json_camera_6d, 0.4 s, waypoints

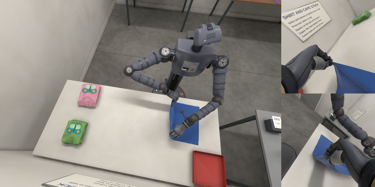R 318 43 1241, 17 46 87, 95 16 -27, 0, tips 15 46 122, 21 54 125, 4 55 124, -12 51 122, -28 53 109. L 264 342 1106, -40 62 67, 71 -25 66, 0, tips 15 -42 125, 23 -52 126, 4 -50 125, -12 -47 122, -28 -49 109. Base. Camera 1298, 1 -42 -91
{"right": {"position": [0.318, 0.043, 1.241], "rotation": [0.262, -0.874, 0.409, 0.950, 0.158, -0.270], "gripper": 0.000, "thumb": [0.015, 0.046, 0.122], "index": [0.021, 0.054, 0.125], "middle": [0.004, 0.055, 0.124], "ring": [-0.012, 0.051, 0.122], "little": [-0.028, 0.053, 0.109]}, "left": {"position": [0.264, 0.342, 1.106], "rotation": [-0.582, -0.740, 0.337, 0.706, -0.254, 0.661], "gripper": 0.000, "thumb": [0.015, -0.042, 0.125], "index": [0.023, -0.052, 0.126], "middle": [0.004, -0.050, 0.125], "ring": [-0.012, -0.047, 0.122], "little": [-0.028, -0.049, 0.109]}, "base": [0.000, 0.000, 0.000]}

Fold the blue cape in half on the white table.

{"right": {"position": [0.292, 0.050, 1.267], "rotation": [0.262, -0.874, 0.409, 0.952, 0.166, -0.257], "gripper": 0.000, "thumb": [0.017, 0.052, 0.119], "index": [0.020, 0.049, 0.122], "middle": [0.004, 0.053, 0.123], "ring": [-0.012, 0.051, 0.122], "little": [-0.028, 0.054, 0.109]}, "left": {"position": [0.238, 0.348, 1.133], "rotation": [-0.596, -0.730, 0.334, 0.694, -0.260, 0.672], "gripper": 0.000, "thumb": [0.016, -0.060, 0.119], "index": [0.020, -0.040, 0.122], "middle": [0.004, -0.046, 0.124], "ring": [-0.012, -0.047, 0.122], "little": [-0.028, -0.049, 0.109]}, "base": [-0.001, 0.000, 0.000]}
